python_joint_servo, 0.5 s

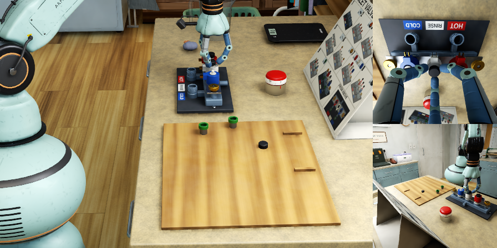R joints 53 45 70 7 60 -27, 366 -496 962, 1 -1 -100, 88 -48 1, 26, tips 0 -24 146, 19 9 146, -16 9 146. Torso joints 287. Base. Camera -1283 -414 1697, 87 0 -50, -1 -100 -2
arm.servo_j([0.925, 0.781, 1.225, 0.118, 1.055, -0.475])
arm.gripper.move(0.026)
arm.move_thumb(0.000, -0.024, 0.146)
arm.move_index(0.019, 0.009, 0.146)
arm.move_middle(-0.016, 0.009, 0.146)
torso.move(0.287)
base.move(0.000, 0.000, 0.000)

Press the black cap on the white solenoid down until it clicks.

arm.servo_j([0.927, 0.761, 1.211, 0.116, 1.088, -0.473])
arm.gripper.move(0.031)
arm.move_thumb(0.000, -0.023, 0.146)
arm.move_index(0.021, 0.011, 0.146)
arm.move_middle(-0.020, 0.012, 0.146)
